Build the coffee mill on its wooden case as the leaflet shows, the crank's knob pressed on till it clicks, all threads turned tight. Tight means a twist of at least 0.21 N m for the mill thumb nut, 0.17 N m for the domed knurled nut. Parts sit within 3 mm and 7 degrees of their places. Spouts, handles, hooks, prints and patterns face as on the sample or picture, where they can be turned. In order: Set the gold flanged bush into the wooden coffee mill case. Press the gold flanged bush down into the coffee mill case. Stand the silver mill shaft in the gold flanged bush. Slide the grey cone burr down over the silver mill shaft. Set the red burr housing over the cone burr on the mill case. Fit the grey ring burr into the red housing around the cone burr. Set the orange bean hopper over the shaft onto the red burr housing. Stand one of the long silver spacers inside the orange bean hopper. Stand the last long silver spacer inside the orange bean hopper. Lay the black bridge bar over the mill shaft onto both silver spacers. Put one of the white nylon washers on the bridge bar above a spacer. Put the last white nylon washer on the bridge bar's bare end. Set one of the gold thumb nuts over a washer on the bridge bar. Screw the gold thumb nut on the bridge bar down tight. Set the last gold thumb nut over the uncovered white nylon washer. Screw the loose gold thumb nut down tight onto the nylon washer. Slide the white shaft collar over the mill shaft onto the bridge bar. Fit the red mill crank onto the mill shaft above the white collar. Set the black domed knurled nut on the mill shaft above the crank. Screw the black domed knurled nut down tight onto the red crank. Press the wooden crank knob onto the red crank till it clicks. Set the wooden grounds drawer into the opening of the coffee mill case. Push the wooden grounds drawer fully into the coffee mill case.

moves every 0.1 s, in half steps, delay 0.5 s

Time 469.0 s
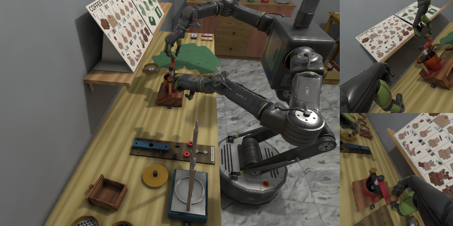C541 R506626519500600499413499452019t514529625i525562625m506563625r490543556l478542550e584581584 L513632441459586529571550450033t515486608i516421610m506456574r490460566l478461560e595600354

R514444520t500495500i500505500m500505500 L511402504497488497500
R525444541t500492500i500509500m500508500r500498504l500498503 L513398505497488497500
R537458563499498502500t501495500i499507500r500499504e542486541 L513398505497488497500
R546476579r500498507l501498506 L513400505497488497500
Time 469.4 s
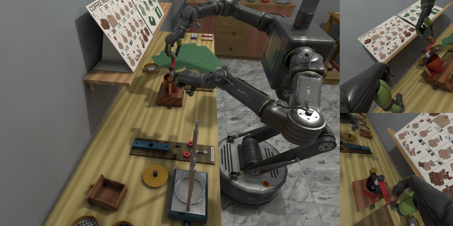C541 R506626519500600499412500452019t514529625i525563625m506564625r490543556l478542550e584581584 L514626441459587527573549453033t515486608i516421610m506456574r490460566l478461560e595599354

R549486586499500502500r500500504l501499503 L511404506498490495500e469460521
R550488585499498502500r500500503 L509412505498490495500
R550488583499498502500r500500502l500500502 L508434503497492497500
R550488585l500500503 L506456500498494499500
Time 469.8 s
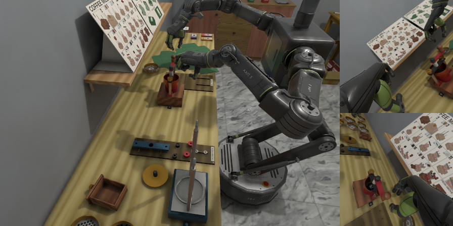C541 R509615524499600499413499451032t514523624i525570625m506570625r490542558l478541552e587577586 L516605442459589522578546458033t515486608i516421610m506456574r490460566l478461560e591594356

R550486583499498502500r500500502l500500502 L504476500
R549486580r500500502l500500502e569510532
R546492577r500499501
R542498567500498500500r500499501
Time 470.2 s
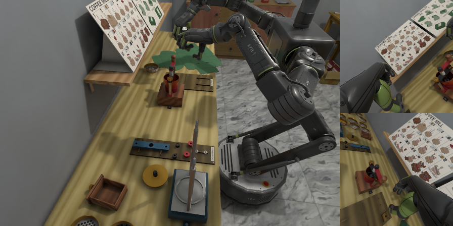C541 R519612543498600498413497450036t515521624i524572625m506572625r490541563l479540556e601578599 L518585443461590518583543464033t515486608i516421610m506456574r490460566l478461560e585586360

R527512542
R512522519
R504516506
hold
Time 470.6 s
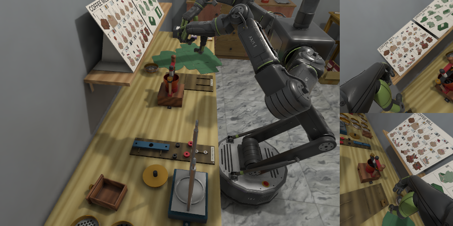C541 R530610562496600498414495450036t515521624i524572625m506572625r490541566l478539559e616582608 L519581443461591516584542465033t515486608i516421610m506456574r490460566l478461560e582583362

hold
R503498499
hold
R501498498
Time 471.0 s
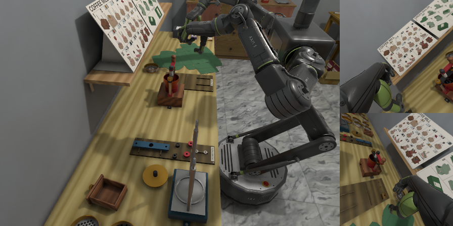C541 R535613570496600497414495449036t515521624i524572625m506572625r490540566l478539560e625585611 L519581443461591516584543465033t515486608i516421610m506456574r490460566l478461560e582583363

hold
L501498496
R503498499
hold
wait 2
